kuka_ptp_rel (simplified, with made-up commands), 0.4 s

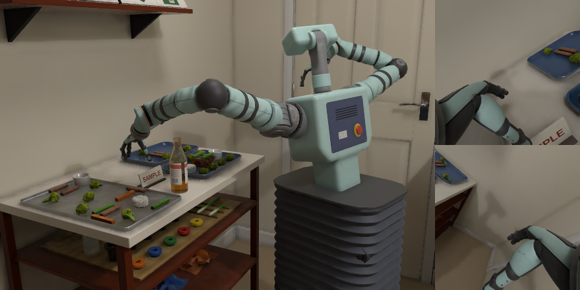R joints 97 124 -49 131 -99 94 -168, 354 -340 277, 0 0 -100, 100 0 0, 81, tips 13 -10 103, 18 89 104, 3 90 105. L joints 71 120 -80 103 124 -36 29, 454 534 96, 10 -26 -96, -94 -34 0, 81, tips 12 10 103, 20 -88 105, 6 -90 105. Torso joints 197. Base. Camera -819 1306 508, 72 -65 -25, -67 -74 -2

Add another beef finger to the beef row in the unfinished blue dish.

R: PTP_REL {A1 -0.08, A2 -0.09, A3 -0.10, A4 -0.03, A5 -0.07, A6 -0.11, A7 0.05}
L: PTP_REL {A1 13.53, A2 6.76, A3 -21.29, A4 -10.07, A5 28.50, A6 -5.35, A7 -32.09}
